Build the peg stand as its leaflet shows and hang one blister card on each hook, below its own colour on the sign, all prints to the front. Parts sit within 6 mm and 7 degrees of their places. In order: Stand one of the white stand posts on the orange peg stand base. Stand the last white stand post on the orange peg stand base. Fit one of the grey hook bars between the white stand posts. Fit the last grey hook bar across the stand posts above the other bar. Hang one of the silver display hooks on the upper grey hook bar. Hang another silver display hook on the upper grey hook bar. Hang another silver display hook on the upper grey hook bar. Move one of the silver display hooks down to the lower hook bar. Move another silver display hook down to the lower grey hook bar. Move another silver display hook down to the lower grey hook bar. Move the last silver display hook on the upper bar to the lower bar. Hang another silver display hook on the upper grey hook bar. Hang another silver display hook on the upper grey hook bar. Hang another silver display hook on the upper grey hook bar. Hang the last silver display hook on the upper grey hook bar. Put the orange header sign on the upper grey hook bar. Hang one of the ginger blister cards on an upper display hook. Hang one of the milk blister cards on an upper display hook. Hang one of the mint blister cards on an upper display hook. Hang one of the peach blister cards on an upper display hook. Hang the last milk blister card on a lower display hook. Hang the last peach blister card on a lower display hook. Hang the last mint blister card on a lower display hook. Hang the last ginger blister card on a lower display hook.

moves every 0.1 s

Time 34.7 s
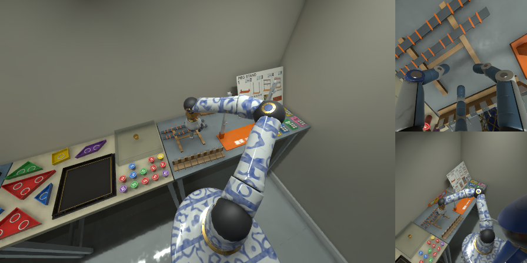C548 R492665398502598521575512435052t500466646i530517646m470517646e554582345 E478548

R475506522493517502500
R479505523493516503500
R483504523494516503500
R487504521495516503500
R491503519496515503500
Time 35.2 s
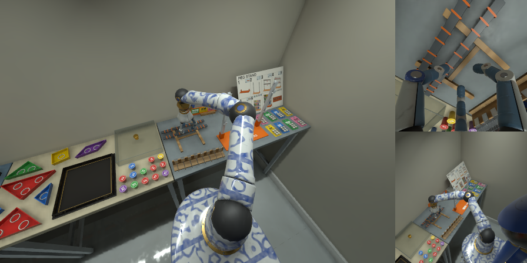C548 R480669411503600504549502413052t500466646i530517646m470517646e538591354 E478548

R495502515497511503500
R497501511498508503500
R498501506
R499500502500501500500
hold
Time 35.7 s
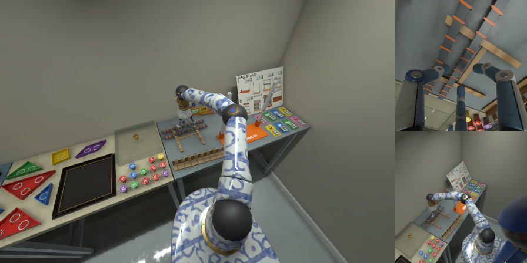C548 R478670416500600500537500407052t500466646i530517646m470517646e533595356 E478548

hold
hold
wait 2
R501509498
R501518496e505510502
R501522496
